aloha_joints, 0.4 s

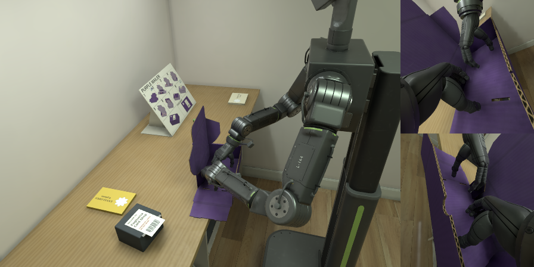R joints 18 22 -54 100 22 -55 8, 419 6 814, 1 1 -100, 68 73 1, 60, tips 12 3 104, 17 76 105, 4 75 105, -11 76 102, -23 78 91. L joints 11 41 -39 101 63 -39 -34, 437 121 829, 11 -18 -98, -52 83 -21, 56, tips 13 -5 105, 18 -74 105, 3 -74 105, -10 -74 102, -22 -73 92. Torso joints 816. Base. Camera 145 979 1629, 31 -79 -53, -94 -32 -7
[0.184, 0.708, -0.687, 1.758, 1.108, -0.678, -0.601, 0.70, 0.013, -0.005, 0.105, 0.018, -0.074, 0.105, 0.003, -0.074, 0.105, -0.010, -0.074, 0.102, -0.022, -0.073, 0.092, 0.308, 0.378, -0.939, 1.743, 0.381, -0.967, 0.138, 0.75, 0.012, 0.003, 0.104, 0.017, 0.076, 0.105, 0.004, 0.075, 0.105, -0.011, 0.076, 0.102, -0.023, 0.078, 0.091, 0.816, 0.000, 0.000, 0.000]

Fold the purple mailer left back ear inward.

[0.139, 0.752, -0.655, 1.863, 1.042, -0.695, -0.493, 0.70, 0.013, -0.005, 0.105, 0.018, -0.074, 0.105, 0.003, -0.074, 0.106, -0.010, -0.075, 0.102, -0.023, -0.076, 0.092, 0.306, 0.375, -0.942, 1.723, 0.386, -0.959, 0.134, 0.74, 0.015, 0.004, 0.105, 0.017, 0.076, 0.105, 0.004, 0.078, 0.106, -0.011, 0.076, 0.102, -0.023, 0.077, 0.091, 0.815, 0.000, 0.000, -0.001]
